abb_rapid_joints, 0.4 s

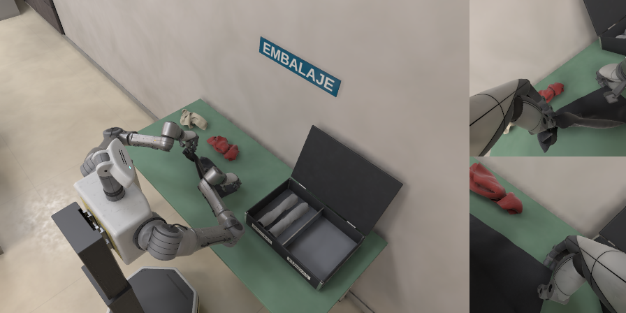R joints 49 15 -70 84 13 -81 87, 661 30 30, 1 0 -100, 99 -14 1, 40, tips 14 23 134, 25 79 135, 6 79 135, -11 79 131. L joints 35 55 -37 132 36 -92 63, 582 244 233, 0 0 -100, -100 0 0, 0, tips 17 -42 135, 24 -55 136, 6 -56 137, -11 -51 132. Torso joints 793. Base. Camera -154 -811 1603, 47 47 -75, 72 -69 2
T_ROB_R: MoveAbsJ [48.8,15.4,-70.4,84.1,12.8,-81.2,87.1], vmax, fine, tool0;
T_ROB_R: g_MoveTo 39.8;
T_ROB_R: Set_thumb [14.0,22.8,133.7];
T_ROB_R: Set_index [24.6,78.9,135.0];
T_ROB_R: Set_middle [6.1,78.6,134.9];
T_ROB_R: Set_ring [-11.3,79.2,131.4];
T_ROB_L: MoveAbsJ [35.0,54.5,-37.4,132.3,35.7,-92.3,63.4], vmax, fine, tool0;
T_ROB_L: g_MoveTo 0.0;
T_ROB_L: Set_thumb [17.0,-41.6,135.1];
T_ROB_L: Set_index [24.3,-55.1,136.0];
T_ROB_L: Set_middle [6.1,-56.0,137.4];
T_ROB_L: Set_ring [-11.5,-51.3,131.7];
Set_torso [792.9];
Set_base [0.0,0.0,0.0];

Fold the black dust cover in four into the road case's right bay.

T_ROB_R: MoveAbsJ [48.1,15.0,-70.8,82.8,12.0,-79.7,87.4], vmax, fine, tool0;
T_ROB_R: Set_thumb [14.2,22.8,134.3];
T_ROB_R: Set_index [24.5,79.4,135.5];
T_ROB_R: Set_middle [6.1,78.5,134.8];
T_ROB_R: Set_ring [-11.3,80.0,131.3];
T_ROB_L: Set_thumb [21.0,-73.6,121.1];
T_ROB_L: Set_index [20.7,-37.0,127.6];
T_ROB_L: Set_middle [5.7,-43.1,130.9];
T_ROB_L: Set_ring [-11.5,-51.6,131.3];
